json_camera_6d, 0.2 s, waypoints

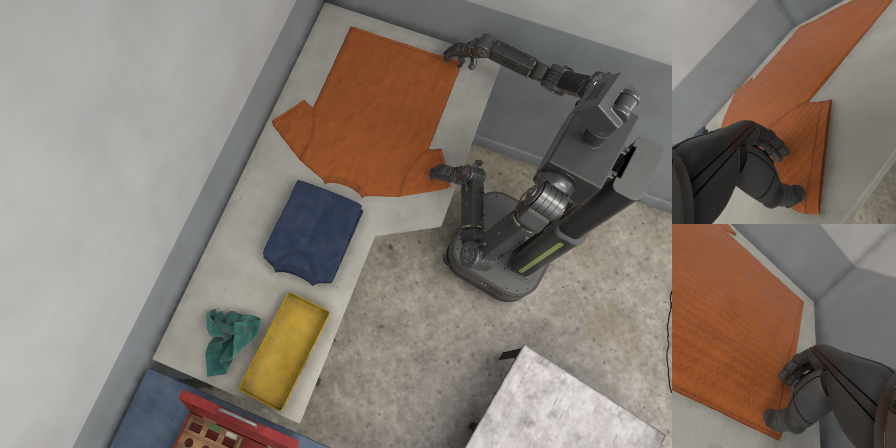R 480 -658 2254, 3 28 96, -85 -50 17, 39, tips 13 14 104, 18 65 105, 3 66 105, -10 66 102, -23 68 92. L 410 -180 2114, 3 28 96, 83 53 -18, 40, tips 13 -13 105, 18 -65 105, 3 -66 105, -10 -66 102, -23 -68 91. Base. Camera 2825, -3 -28 -96
{"right": {"position": [0.480, -0.658, 2.254], "rotation": [-0.530, 0.818, -0.225, -0.848, -0.501, 0.174], "gripper": 0.039, "thumb": [0.013, 0.014, 0.104], "index": [0.018, 0.065, 0.105], "middle": [0.003, 0.066, 0.105], "ring": [-0.010, 0.066, 0.102], "little": [-0.023, 0.068, 0.092]}, "left": {"position": [0.410, -0.180, 2.114], "rotation": [0.560, -0.799, 0.219, 0.828, 0.530, -0.183], "gripper": 0.040, "thumb": [0.013, -0.013, 0.105], "index": [0.018, -0.065, 0.105], "middle": [0.003, -0.066, 0.105], "ring": [-0.010, -0.066, 0.102], "little": [-0.023, -0.068, 0.091]}, "base": [0.000, 0.000, 0.000]}

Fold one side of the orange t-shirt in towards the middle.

{"right": {"position": [0.481, -0.655, 2.261], "rotation": [-0.530, 0.818, -0.225, -0.848, -0.501, 0.174], "gripper": 0.040, "thumb": [0.013, 0.013, 0.104], "index": [0.018, 0.066, 0.105], "middle": [0.003, 0.065, 0.105], "ring": [-0.010, 0.066, 0.102], "little": [-0.023, 0.068, 0.092]}, "left": {"position": [0.410, -0.176, 2.122], "rotation": [0.560, -0.799, 0.219, 0.828, 0.530, -0.183], "gripper": 0.040, "thumb": [0.013, -0.013, 0.105], "index": [0.018, -0.066, 0.105], "middle": [0.003, -0.065, 0.105], "ring": [-0.010, -0.066, 0.102], "little": [-0.023, -0.068, 0.091]}, "base": [0.000, 0.000, 0.000]}
